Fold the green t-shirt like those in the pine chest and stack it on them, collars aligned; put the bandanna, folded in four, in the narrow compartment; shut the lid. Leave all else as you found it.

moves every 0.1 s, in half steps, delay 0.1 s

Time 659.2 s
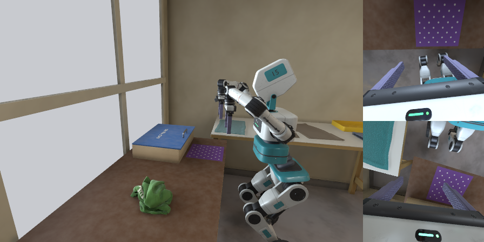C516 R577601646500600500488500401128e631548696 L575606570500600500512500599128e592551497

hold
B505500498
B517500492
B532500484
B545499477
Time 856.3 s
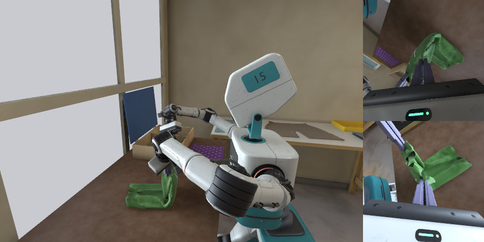C516 R481615487501579438432546557003e540580569 L481615444499579562434546440004e523561340

R469510501502526481500 L469510499500474482500
R469512499502526481500 L469512499500474482500
R469514501502526481500 L469514501498474482500
R469516501502526481500 L469516501498474482500
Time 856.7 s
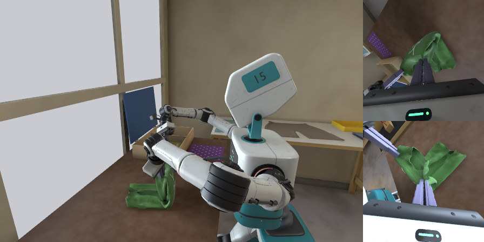C516 R475617487501579439450553568003e537580566 L475617444499579561452553431004e521561342

R469518501502526481500 L469518499498474482500
R469520499502526483500 L469520499498474482500
R469522499502526483500 L469520501498474482500
R467522501502526481500 L469522501498474482500
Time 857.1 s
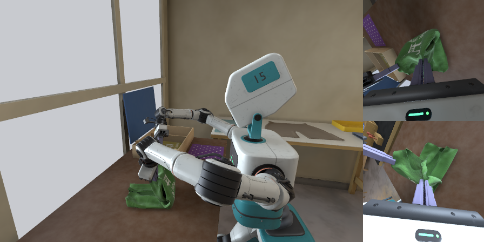C516 R468621486500580440472558577003e533579562 L469621444499580560474558422004e518561346

R467524501502526481500 L467524499499474480500e485500524
R467526499502524481500e480496476 L465528500499474480500
R465530500502524483500 L463530500496476484500
R461534501505524485500 L461534499495476487500
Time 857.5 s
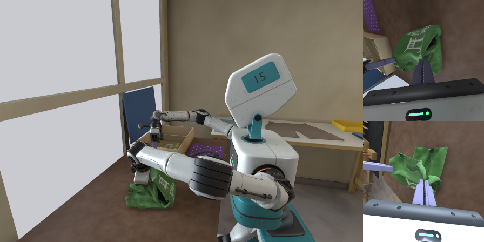C516 R460627486501581441499559581003e527580556 L460627444499581559502559419004e513561353

R457540501507524486500 L459538499495476485500
R457540500507522486500 L457542500495478485500
R461542499507522486500 L461542501493478485500e472528529
R465540500505522487500 L466540502493478487500
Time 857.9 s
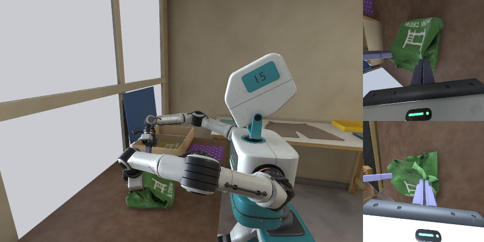C516 R452634486501583445517554582003e522581549 L452635444499583556520555419004e509564358

R471536500507510494500 L471536500493492495500
R477534499507494505500 L475532499493506504500
R479530499509486510500 L480530501494514508500
R481528498509484510500 L482528502492516510500
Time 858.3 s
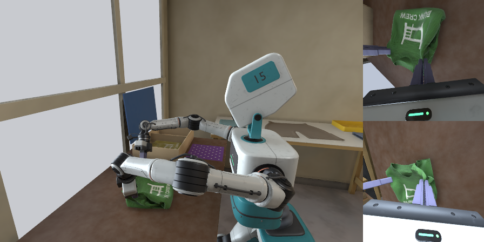C516 R445643486501586449525550583003e517585542 L446643444500586551527549417004e504569364

R484524500508484508500 L486524501492516510500
R487522499508486508500 L490522500492514510500
R494514499506490507500 L494514499495508507500
hold
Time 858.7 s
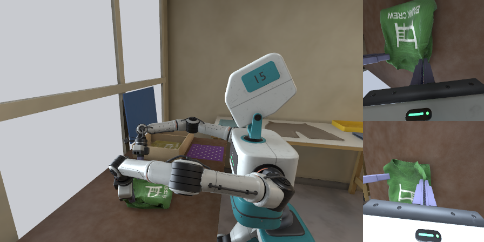C516 R442649486500589454510545589003e514587536 L442649444499589546513545412004e501572369

R500500500
hold
hold
L500500500500502498500
hold
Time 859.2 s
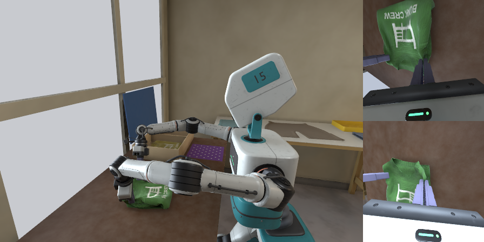C516 R442649486500589455509545589003e514587536 L442649444499589545512545412004e501572369

L500500500500500500500
L500500500
hold
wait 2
R500506500504496501521 L500506500496504501520
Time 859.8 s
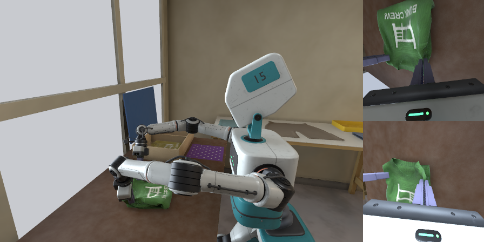C516 R442649486500589455509545589003e514587536 L442649444499589546512545412004e501573369

R500512500507494503500 L500510500493506504500
L500508500495504503500
R500502500502498502500 L500502500
R500500500
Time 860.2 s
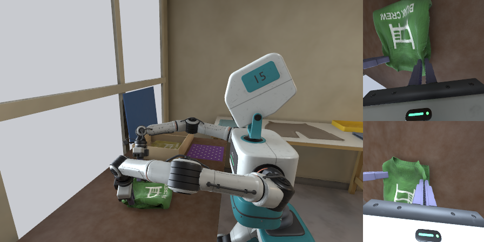C516 R442651486500590457506543590011e514587535 L442651444499590543508543410021e501572370

R500500502
R499500506 L501502494498502500500
R499502513502498500500 L499502488
R500502518502496502500 L499502480498502500500
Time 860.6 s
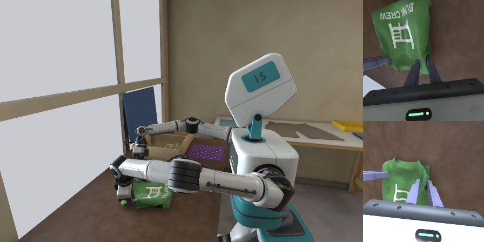C516 R441651486500591458506542590024e514587535 L442651443499591542508542410024e501572370

R499502525 L501502475498504500500
R500500527500498502500 L501500475
R501500522502498500508 L499500478498502502509
R502492518502496500500 L500492482498502502500
